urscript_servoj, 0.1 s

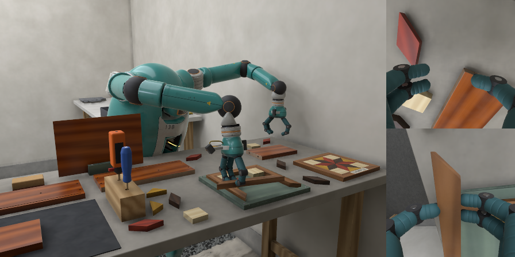R joints 98 55 -83 63 87 -75 -119, 656 -297 67, 17 -10 -98, -85 50 -20, 23, tips 0 -21 129, 12 18 130, -12 18 131. L joints 90 91 -85 101 -82 72 26, 461 407 63, 0 -1 -100, 100 -6 0, 52, tips 0 35 132, 12 -34 133, -12 -34 133. Torso joints 447. Base. Camera 1126 -1058 432, -62 75 -21, 77 64 -1
servoj([1.7032, 0.9513, -1.4449, 1.0965, 1.5225, -1.3094, -2.0723]) # right
rq_move(209) # right
set_thumb([0.000, -0.021, 0.129]) # right
set_index([0.012, 0.018, 0.130]) # right
set_middle([-0.012, 0.018, 0.131]) # right
servoj([1.5740, 1.5843, -1.4865, 1.7699, -1.4269, 1.2516, 0.4543]) # left
rq_move(150) # left
set_thumb([0.000, 0.035, 0.132]) # left
set_index([0.012, -0.034, 0.133]) # left
set_middle([-0.012, -0.034, 0.133]) # left
set_torso([0.447])
set_base([0.000, 0.000, 0.0000])

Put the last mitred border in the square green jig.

servoj([1.7032, 0.9500, -1.4453, 1.0953, 1.5219, -1.3090, -2.0718]) # right
rq_move(240) # right
set_thumb([0.000, -0.011, 0.125]) # right
set_index([0.012, 0.008, 0.125]) # right
set_middle([-0.012, 0.008, 0.125]) # right
servoj([1.5730, 1.5831, -1.4868, 1.7677, -1.4262, 1.2507, 0.4523]) # left
set_index([0.012, -0.035, 0.133]) # left
set_middle([-0.012, -0.034, 0.134]) # left
set_base([-0.008, -0.015, 0.0883])
